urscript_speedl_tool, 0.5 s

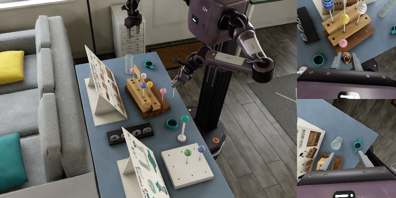R -79 985 1537, 0 100 0, 64 0 77, 70. L 161 1073 1175, -48 87 11, 22 0 97, 29. Base. Camera 1257, 1 71 70, 100 -2 0

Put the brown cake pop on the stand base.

speedl(in_tool([0.002, 0.000, 0.001, 0.00, 0.00, 0.00]), a=5) # right
rq_move(93) # right
speedl(in_tool([0.155, 0.093, 0.123, -0.09, 0.01, 0.14]), a=5) # left
rq_move(189) # left
set_base([0.000, 0.000, 0.000])
